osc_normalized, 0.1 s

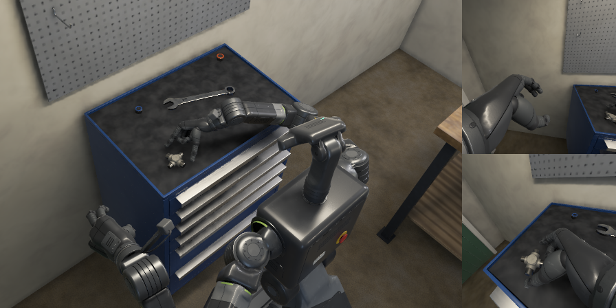R 477 82 52, -17 66 -73, 97 25 0, 61, tips 15 -6 125, 15 96 127, 6 43 74, -10 40 66, -22 39 60. L 259 452 284, 54 -43 -72, -83 -42 -36, 52, tips 15 -14 124, 24 -80 125, 6 -81 125, -10 -40 67, -22 -39 60. Base. Camera -267 703 1248, 41 -48 -78, -68 -73 10

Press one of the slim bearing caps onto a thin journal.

[-0.009, 0.023, -0.045, 0.000, 0.000, 0.000, -0.27, 0.000, 0.000, 0.000, 0.000, 0.000, 0.000, 0.000, 0.000, 0.000, 0.000, 0.000, 0.000, 0.000, 0.000, 0.000, 0.000, 0.000, 0.000, 0.000, 0.000, 0.000, -0.08, 0.000, 0.000, 0.000, 0.000, 0.000, 0.000, 0.000, 0.000, 0.000, 0.000, 0.000, 0.000, 0.000, 0.000, 0.000, 0.000, 0.000, 0.000]
